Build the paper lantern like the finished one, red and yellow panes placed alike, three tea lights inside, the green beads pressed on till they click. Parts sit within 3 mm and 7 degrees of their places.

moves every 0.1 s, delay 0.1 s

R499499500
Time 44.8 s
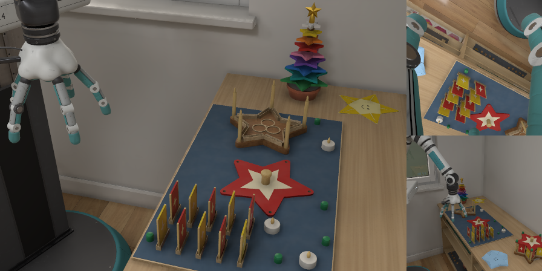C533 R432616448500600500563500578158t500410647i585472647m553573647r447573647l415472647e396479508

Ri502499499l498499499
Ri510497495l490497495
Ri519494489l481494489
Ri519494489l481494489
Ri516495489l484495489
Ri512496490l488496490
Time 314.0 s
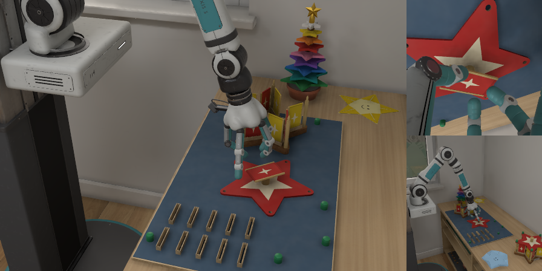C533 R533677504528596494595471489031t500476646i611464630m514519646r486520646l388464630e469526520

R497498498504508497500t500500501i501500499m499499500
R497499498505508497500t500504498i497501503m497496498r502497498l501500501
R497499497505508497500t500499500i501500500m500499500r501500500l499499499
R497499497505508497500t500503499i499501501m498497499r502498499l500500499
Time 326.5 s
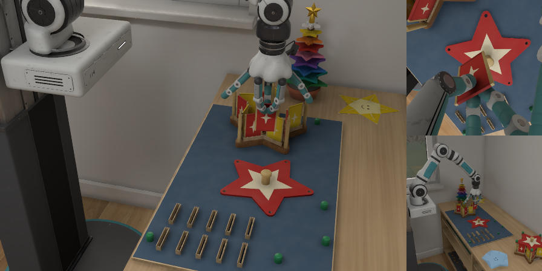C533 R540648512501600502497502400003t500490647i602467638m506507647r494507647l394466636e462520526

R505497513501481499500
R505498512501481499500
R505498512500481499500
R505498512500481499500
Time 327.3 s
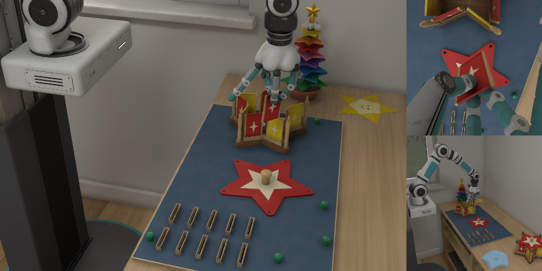C533 R546647524501600504552503415003t500490647i602467638m506507647r494507647l394466636e465522530

R505499513500481499500
R505499513500481499500
R505499512501481499500
R505499512501481499500
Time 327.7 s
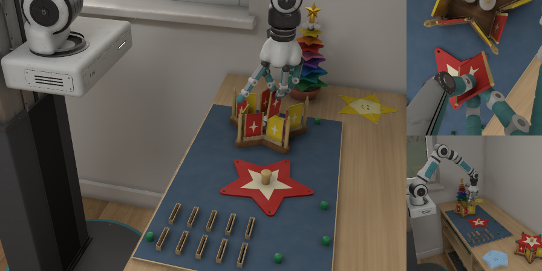C533 R549646529501600504574502433003t500490647i602467638m506507647r494507647l394466636e466523532

R506499512500481499500
R506499512500481499500
R505499512500481498500
R505499513501481498500
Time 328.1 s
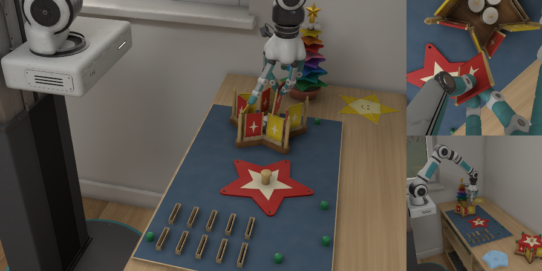C533 R552647535501600505590501457003t500490647i602467638m506507647r494507647l394466636e468524534

R505499513501481499500
R505499512500481499500
R505499512500481498500
R505498512500481498500
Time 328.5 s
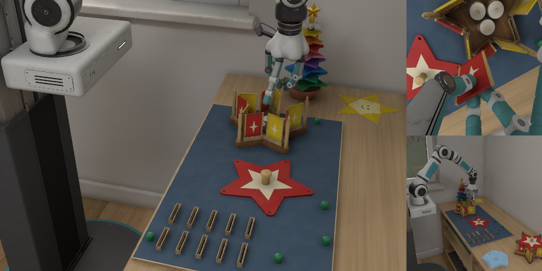C533 R554647541502600506599499484003t500490647i602467638m506507647r494507647l394466636e469525537

R505499512500481499500
R505500512500481499500
R505500512500481498500
R505499512501481498500
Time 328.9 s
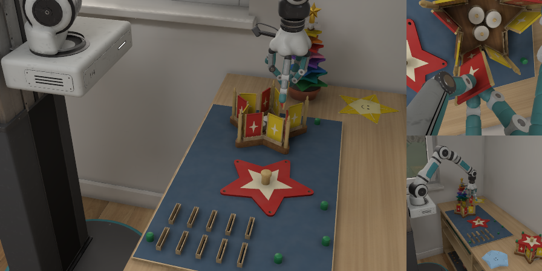C533 R557647546502600506599497513003t500490647i602467638m506507647r494507647l394466636e471527539

R505499512501482498500
R506499512500482498500
R506499513500481498500
R505499513500481499500
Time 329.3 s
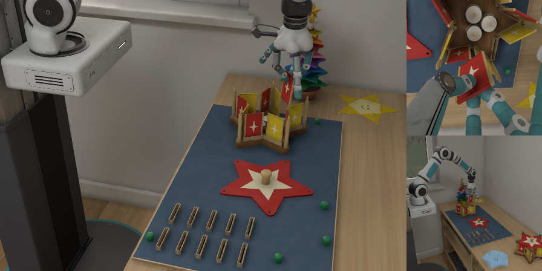C533 R560647552502600507591495540003t500490647i602467638m506507647r494507647l394466636e473528541

R505499512500481499500
R505500512500481498500
R505500512500481498500
R505500512500481498500
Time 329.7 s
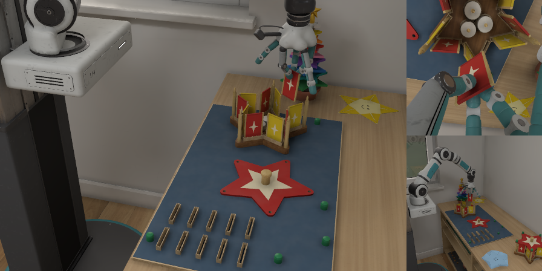C533 R563647557502600508576493565003t500490647i602467638m506507647r494507647l394466636e475531543

R505500512500481498500
R505500512500481498500
R505501512500481498500
R505501512500482498500
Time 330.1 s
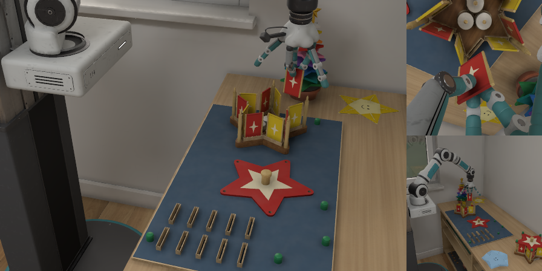C533 R565648563503600508554492584003t500490647i602467638m506507647r494507647l394466636e477533545

R504502510500485498500
R502502506501488498500
R500501502501493499500
R499499500500498500500
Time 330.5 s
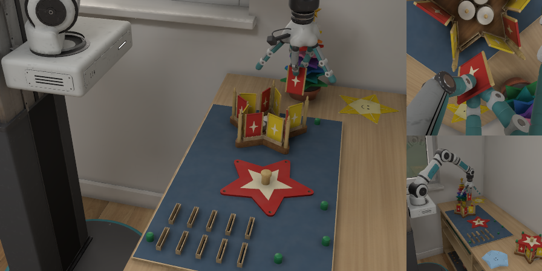C533 R567649566503600509538490592003t500490647i602467638m506507647r494507647l394466636e478534547

hold
R499499499
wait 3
R498499498
hold
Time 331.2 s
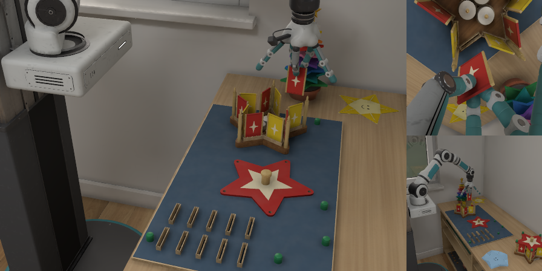C533 R567649566503600509538491592003t500490647i602467638m506507647r494507647l394466636e478535547

hold
hold
R497498499
R496498499
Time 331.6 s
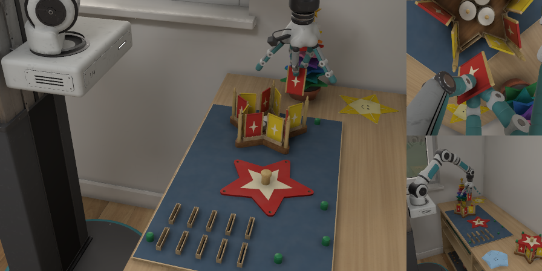C533 R567649566503600509538491592003t500490647i602467638m506507647r494507647l394466636e478534547

R497498499
hold
hold
R499506500500500499500
R499514500
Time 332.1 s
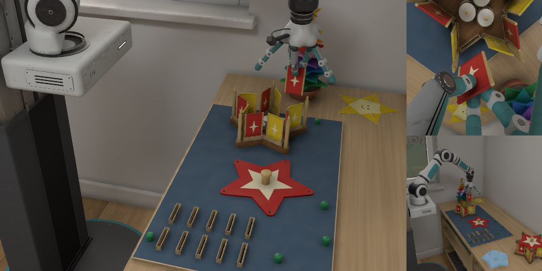C533 R566649566503600509538491592003t500490647i602467638m506507647r494507647l394466636e478534547

R498525500501500499500
R499533499
R498538499
R499535499
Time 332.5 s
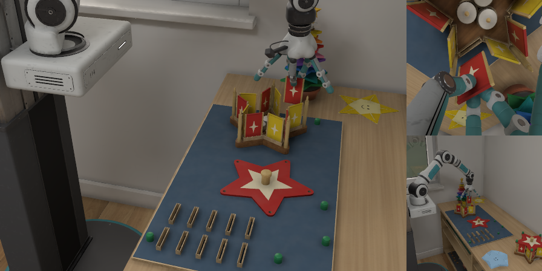C533 R566661566504599510538490592003t500490647i602467638m506507647r494507647l394466636e482540547

R499526499
R499516499500501499500
R498509500500504499500
R498506500500506500500
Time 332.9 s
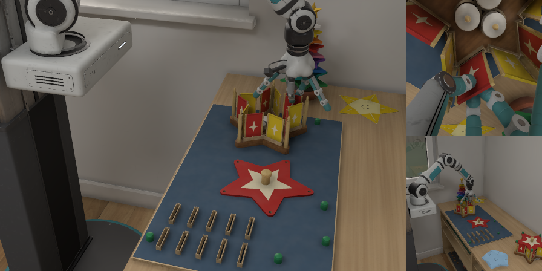C533 R566672566504599510539489591003t500490647i602467638m506507647r494507647l394466636e485544548

R499504499
R499503499500502500500
hold
hold
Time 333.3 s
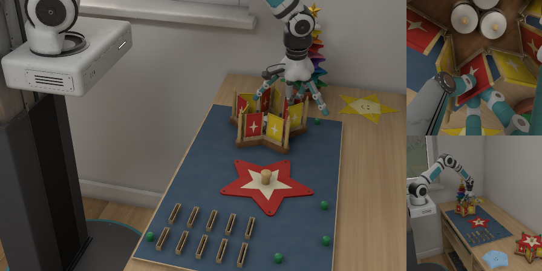C533 R566674566505599509544490589003t500490647i602467638m507507647r494507647l394466636e486546548

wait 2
Rm497498498r503498498
Rt500501500m499499500r501499500
Rt500499500m500501500r500501500l499500500
Rm500501500
Rt500499499m500501499r499501499
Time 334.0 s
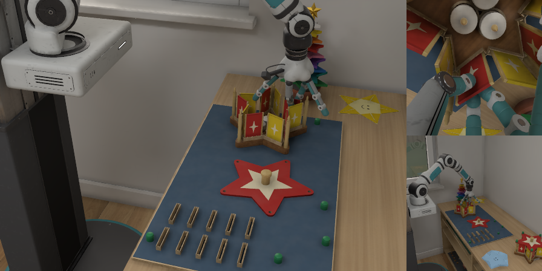C533 R566674566505599509544490589005t500489647i602467638m507508648r493508648l395466636e486545548

Rt500499500m501501500l500499500
Rt500498500m501502500r499502500l502500501
Rl501500501
Ri504499497r499502500l498499498
Rt500496500i507497495m502504500r498504500l494498495
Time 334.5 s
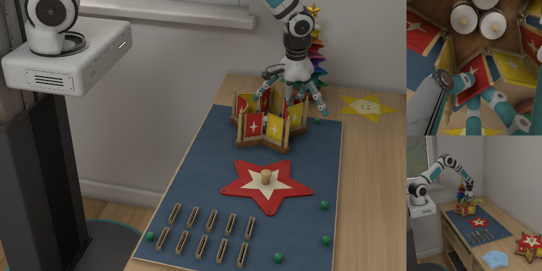C533 R566674566505599509544490589009t500487647i602467638m508509647r492510647l395466636e486545548

Rt500497499i508497493m501504499l494498495
Rt500498500i507497494r499503500l495499495
Rl497499497
hold
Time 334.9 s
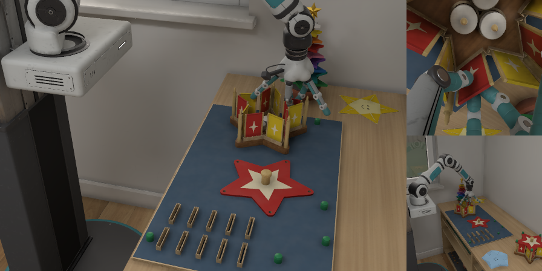C533 R566674566505599509544490589016t500484647i611464631m509513646r491513647l389464631e486545548

Ri501500499l496499496
Rl496499496
hold
hold
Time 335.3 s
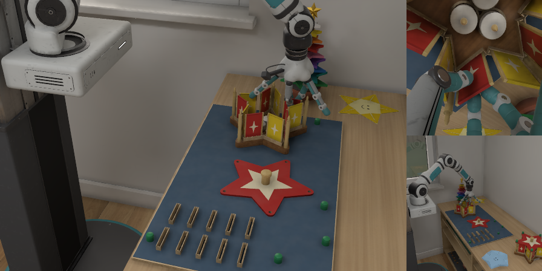C533 R566674566505599509544490589016t500484647i612464630m509513646r491513647l390464632e486545548

R499487499
R498475497t500499500m501501501r499501500
R494469486499500500500t500495500m503504501r497504500
R489472473t500492499m505506500r495507499
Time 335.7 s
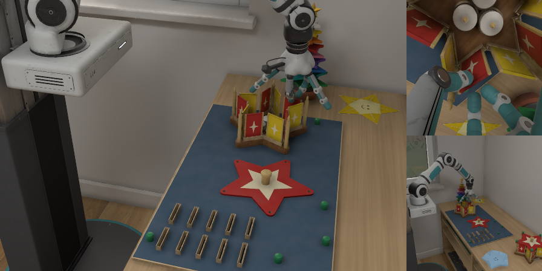C533 R565666564505600509544490589018t500483647i612464629m510514647r490514647l390464632e483540546

R484479461499500501500t500490500m506508500r494508500
R481487454498500502500
R480494451
R481497451498500501500
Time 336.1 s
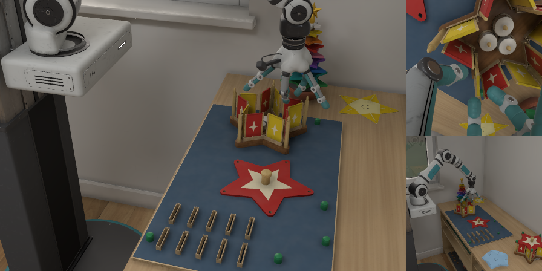C533 R558660545503600507544492589037t500473647i612464629m516521647r484521647l390464632e477532538

R480500451498500501500
R480502451498500501500
R480504450498500501500
R480506451498500501500
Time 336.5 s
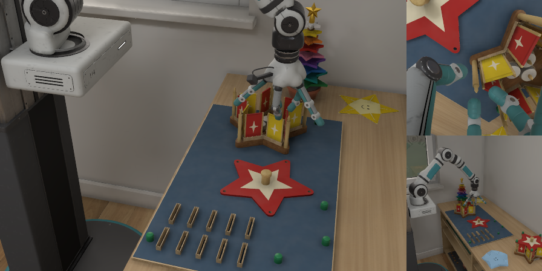C533 R550661524502600505544495589038t500473647i612464629m516522647r484522647l390464632e474529529

R481511452498501501500
R482516454498501501500
R483525459498500502500
R485531466498500501500
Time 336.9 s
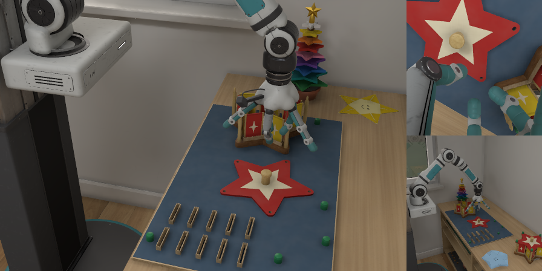C533 R543668505500600502545498589038t500473647i612464629m516522647r484522647l390464632e474532520

R490531478498500501500
R494526489
R498515496
R499505499499500499500
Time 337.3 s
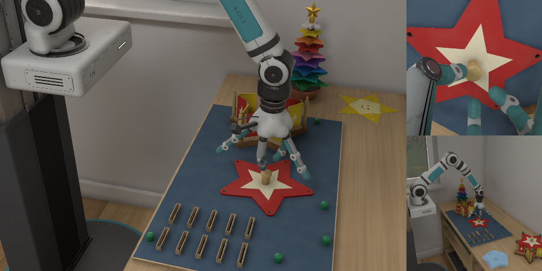C533 R540680498499600501545500589038t500473647i612464629m516522647r484522647l390464632e479538516

hold
hold
hold
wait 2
R499499500
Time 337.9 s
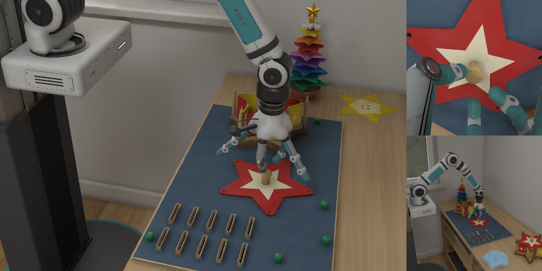C533 R540680499500600500545500589038t500473647i612464629m516522647r484522647l390464632e479538516

hold
hold
R500500500
R500500501
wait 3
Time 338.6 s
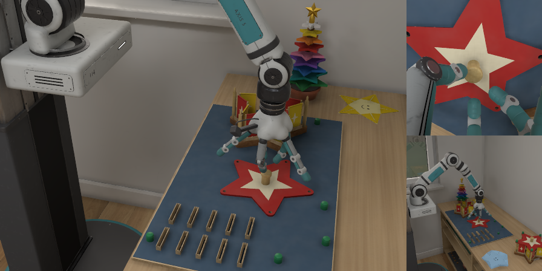C533 R540680499500600500545500589038t500473647i612464629m516522647r484522647l390464632e479538517

R498506499
R498513499
R499518499
R499518499
